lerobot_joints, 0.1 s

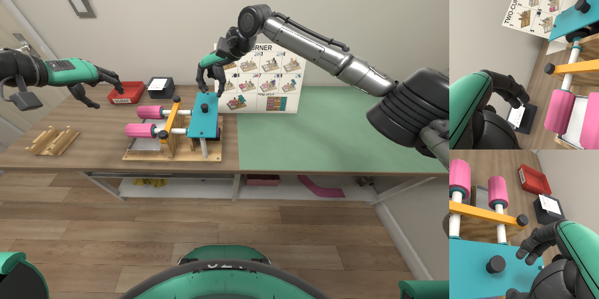R joints 91 23 -74 78 86 -62 -6, 581 43 227, 5 5 -100, 51 86 7, 39, tips 15 20 124, 23 73 125, 6 74 125, -10 40 66, -21 39 60. L joints 118 90 -107 112 96 -40 -29, 523 350 242, 41 7 -91, -68 69 -25, 63, tips 15 -8 124, 23 -85 125, 6 -86 125, -10 -41 66, -22 -39 59. Torso joints 266. Base. Head 0 46. Camera 124 0 493, 62 0 -78, 0 -100 0
{"right_j1.pos": 90.5, "right_j2.pos": 22.6, "right_j3.pos": -74.1, "right_j4.pos": 78.0, "right_j5.pos": 85.6, "right_j6.pos": -61.8, "right_j7.pos": -6.5, "right_grip.pos": 40, "right_thumb_x.pos": 15.3, "right_thumb_y.pos": 19.8, "right_thumb_z.pos": 124.1, "right_index_x.pos": 23.5, "right_index_y.pos": 73.2, "right_index_z.pos": 125.2, "right_middle_x.pos": 6.1, "right_middle_y.pos": 73.6, "right_middle_z.pos": 125.4, "right_ring_x.pos": -9.7, "right_ring_y.pos": 40.0, "right_ring_z.pos": 66.1, "right_little_x.pos": -21.1, "right_little_y.pos": 38.7, "right_little_z.pos": 59.7, "left_j1.pos": 118.2, "left_j2.pos": 90.3, "left_j3.pos": -106.9, "left_j4.pos": 112.3, "left_j5.pos": 96.5, "left_j6.pos": -40.4, "left_j7.pos": -29.5, "left_grip.pos": 65, "left_thumb_x.pos": 14.8, "left_thumb_y.pos": -7.7, "left_thumb_z.pos": 124.4, "left_index_x.pos": 23.4, "left_index_y.pos": -85.1, "left_index_z.pos": 125.4, "left_middle_x.pos": 5.8, "left_middle_y.pos": -85.7, "left_middle_z.pos": 125.5, "left_ring_x.pos": -9.5, "left_ring_y.pos": -40.6, "left_ring_z.pos": 65.7, "left_little_x.pos": -21.6, "left_little_y.pos": -39.0, "left_little_z.pos": 59.4, "t1.pos": 266.4, "forward.pos": 0.0, "left.pos": 0.0, "turn_left.pos": 0.0, "pan.pos": 0.0, "tilt.pos": 45.8}

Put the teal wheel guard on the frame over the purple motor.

{"right_j1.pos": 91.9, "right_j2.pos": 27.9, "right_j3.pos": -72.8, "right_j4.pos": 80.3, "right_j5.pos": 89.4, "right_j6.pos": -64.2, "right_j7.pos": -9.3, "right_grip.pos": 40, "right_thumb_x.pos": 14.7, "right_thumb_y.pos": 19.4, "right_thumb_z.pos": 124.1, "right_index_x.pos": 23.4, "right_index_y.pos": 74.1, "right_index_z.pos": 125.0, "right_middle_x.pos": 6.1, "right_middle_y.pos": 73.6, "right_middle_z.pos": 124.7, "right_ring_x.pos": -9.8, "right_ring_y.pos": 40.1, "right_ring_z.pos": 65.7, "right_little_x.pos": -20.9, "right_little_y.pos": 38.7, "right_little_z.pos": 59.7, "left_j1.pos": 118.1, "left_j2.pos": 90.3, "left_j3.pos": -106.9, "left_j4.pos": 112.3, "left_j5.pos": 96.5, "left_j6.pos": -40.3, "left_j7.pos": -29.5, "left_grip.pos": 65, "left_thumb_x.pos": 14.9, "left_thumb_y.pos": -7.0, "left_thumb_z.pos": 124.5, "left_index_x.pos": 23.4, "left_index_y.pos": -85.1, "left_index_z.pos": 125.4, "left_middle_x.pos": 5.9, "left_middle_y.pos": -85.9, "left_middle_z.pos": 125.5, "left_ring_x.pos": -9.6, "left_ring_y.pos": -40.8, "left_ring_z.pos": 65.0, "left_little_x.pos": -21.5, "left_little_y.pos": -38.9, "left_little_z.pos": 58.9, "t1.pos": 266.7, "forward.pos": 0.1, "left.pos": 0.1, "turn_left.pos": 0.0, "pan.pos": 0.0, "tilt.pos": 45.8}
